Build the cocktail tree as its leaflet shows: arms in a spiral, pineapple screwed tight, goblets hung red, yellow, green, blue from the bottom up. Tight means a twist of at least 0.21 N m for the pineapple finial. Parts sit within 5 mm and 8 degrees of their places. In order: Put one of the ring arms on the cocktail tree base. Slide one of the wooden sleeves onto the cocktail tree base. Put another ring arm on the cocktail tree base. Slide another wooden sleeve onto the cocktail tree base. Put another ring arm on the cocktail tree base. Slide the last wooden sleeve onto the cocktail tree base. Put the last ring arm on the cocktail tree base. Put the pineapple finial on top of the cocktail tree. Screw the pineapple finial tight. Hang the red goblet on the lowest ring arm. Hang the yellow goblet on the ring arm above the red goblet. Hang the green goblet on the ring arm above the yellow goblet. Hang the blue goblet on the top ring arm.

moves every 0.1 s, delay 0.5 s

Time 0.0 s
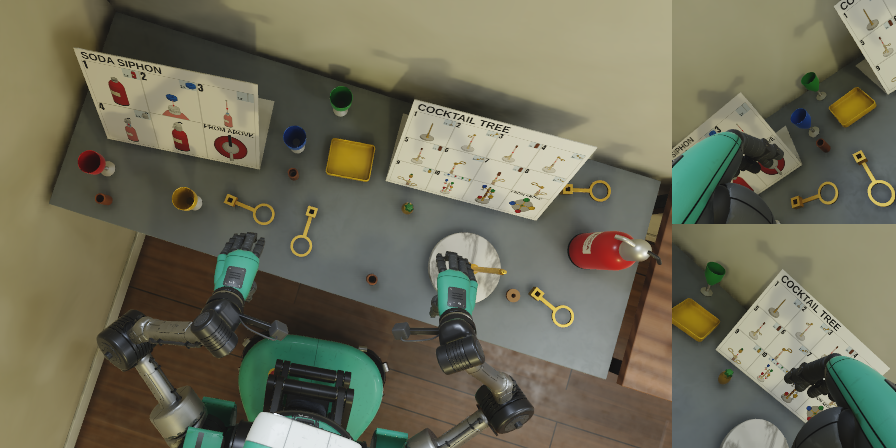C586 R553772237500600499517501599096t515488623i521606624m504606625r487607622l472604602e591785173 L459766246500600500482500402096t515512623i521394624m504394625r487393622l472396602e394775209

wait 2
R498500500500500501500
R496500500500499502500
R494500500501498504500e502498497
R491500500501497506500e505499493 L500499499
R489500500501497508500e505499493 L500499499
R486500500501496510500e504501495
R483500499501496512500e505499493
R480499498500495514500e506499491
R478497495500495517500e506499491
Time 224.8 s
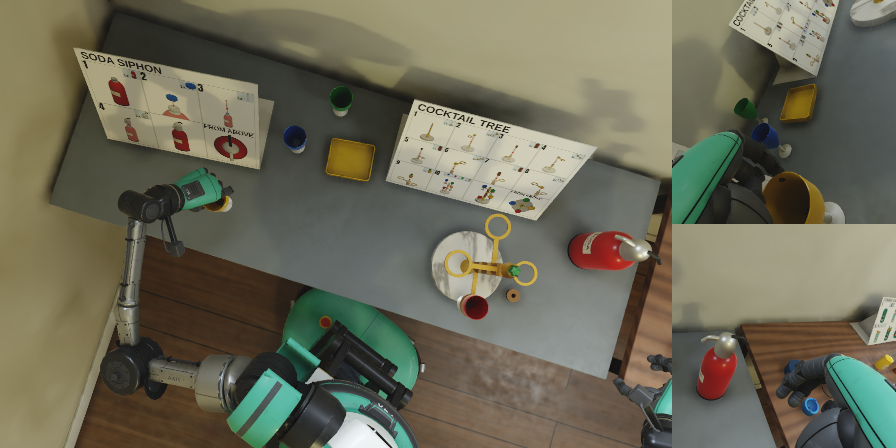C586 R638741199492598516589500546058t515511624i524583625m506584625r490540566l479539559e621727100 L438794283500600500411499454034t515487624i515420625m507455563r490457556l478458550e398769199

L550470494500498500500e505484531
L551471494500497500500e509482536
L552471494
L552474494500497499500
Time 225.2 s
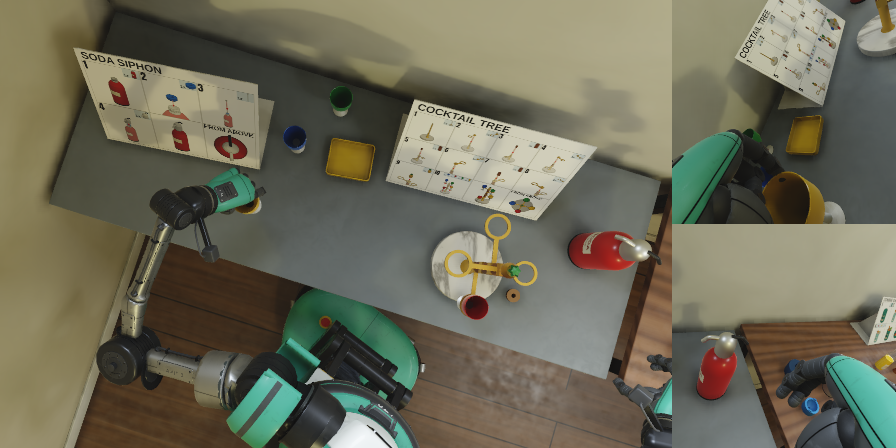C586 R638741199492598516589500546058t515511624i524583625m506584625r490540566l479539559e621727100 L457780281500600500412500453034t515487625i515420625m507455563r490457556l478458550e399765208

L553474494501496499500
L553476494500496499500
L554477494500496499500
L554478494500495500500
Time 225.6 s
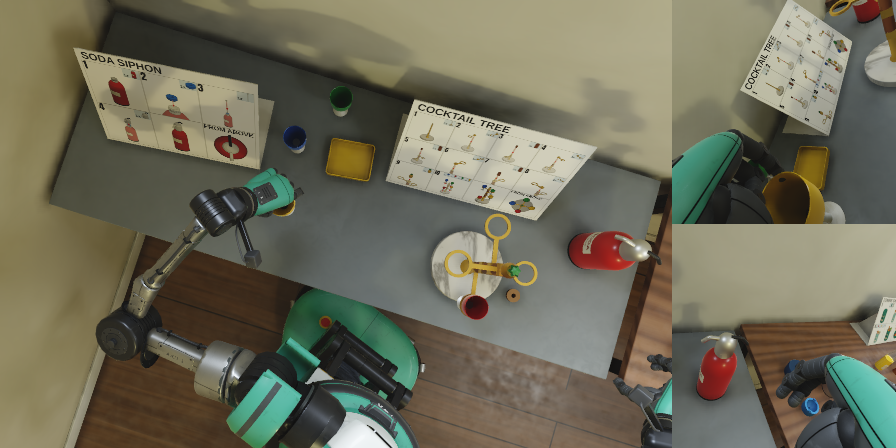C586 R638741199492598516589500546058t515511624i524583625m506584625r490540566l479539559e622727100 L478768279499600500413499450034t515487625i515420625m507455563r490457556l478458550e402757223

L555479494501494500500e537470534
L555481493501494499500t502486498
L556482493501494499500
L556485493500493500500
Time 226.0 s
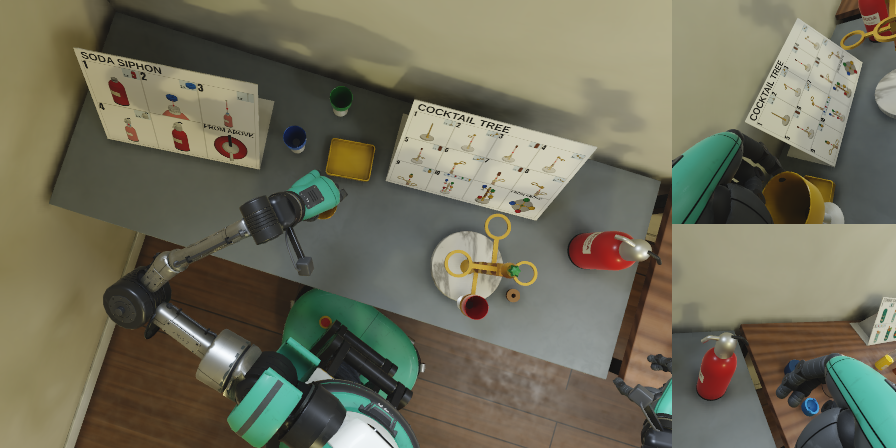C586 R638741199492598516589500546058t515511624i524583625m506584625r490540566l479539559e621727100 L500757276500600500416500446034t515487625i515420625m507455563r490457556l478458550e412747239

L556485494500493499500
L557487494500492499500e552472513
L557488494501492499500
L557489493501492500500
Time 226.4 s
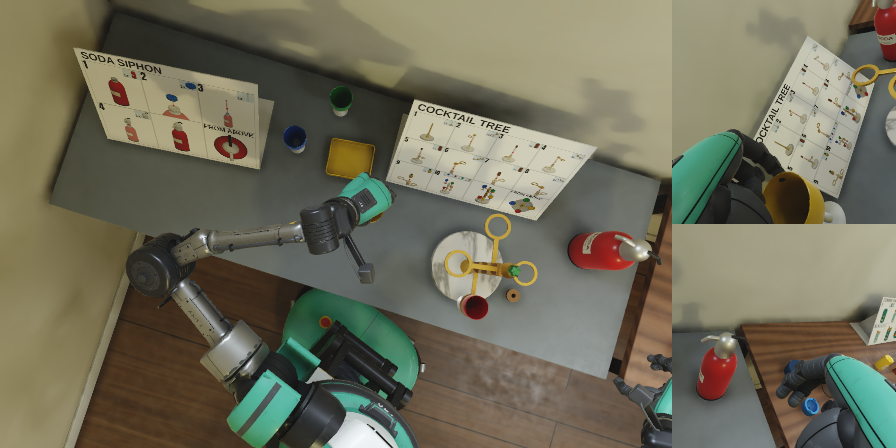C586 R638741199492598516589500546058t515511624i524583625m506584625r490540566l479539559e621727100 L523749274500600500421500439034t515487624i515420625m507455563r490457556l478458550e429734252

L557491492501491500500
L557493491501491499500e558481494
L557496490501491499500e557483489
L556498489501490499500e558487485
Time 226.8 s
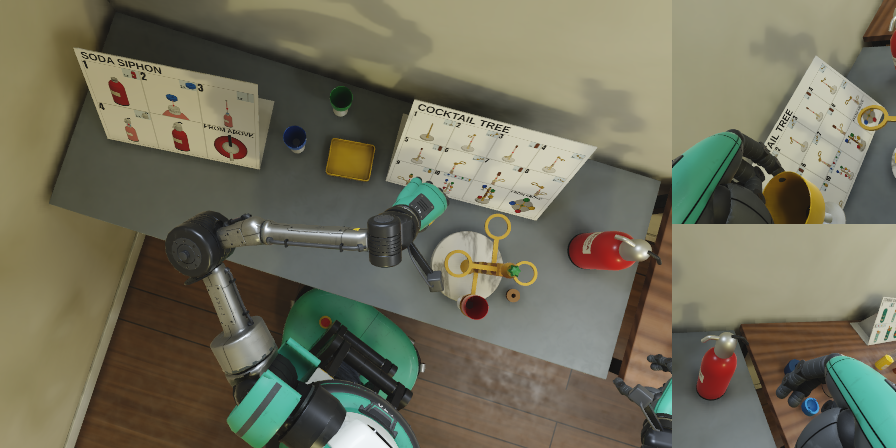C586 R638741199492598516589500546058t515511624i524583625m506584625r490540566l479539559e621727100 L546744272500600499428499431034t516487624i515420625m507455563r490457556l478458550e452723259

L556502487500490499500e558492482
L554509484500490499500e555497479
L551516481501490499500e553501476
L543526477501490500500e547506477
